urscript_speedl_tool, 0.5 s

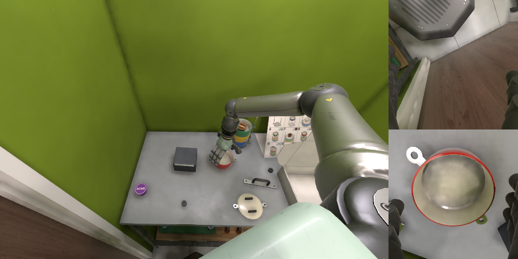R 159 710 503, 0 100 0, -79 0 -61, 126, tips 0 -72 146, 23 72 147, 0 72 147, -23 72 147. L -225 788 -61, 9 98 -20, -52 -12 -85, 126, tips 0 76 145, 23 -74 147, 0 -74 147, -23 -74 147. Base. Head -24 46. Camera 1604, 0 72 70, 100 0 0

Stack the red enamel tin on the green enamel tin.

speedl(in_tool([0.000, 0.000, 0.067, 0.00, 0.00, 0.00]), a=5) # right
rq_move(16) # right
set_thumb([0.000, 0.009, 0.000]) # right
set_index([0.000, -0.005, 0.001]) # right
set_middle([0.000, -0.006, 0.001]) # right
set_ring([0.000, -0.005, 0.001]) # right
speedl(in_tool([0.000, 0.000, 0.000, 0.00, 0.00, 0.00]), a=5) # left
rq_move(0) # left
set_thumb([0.000, 0.000, 0.000]) # left
set_index([0.000, 0.000, 0.000]) # left
set_middle([0.000, 0.000, 0.000]) # left
set_ring([0.000, 0.000, 0.000]) # left
set_base([0.000, 0.000, 0.000])
set_head([0.00, 0.00])
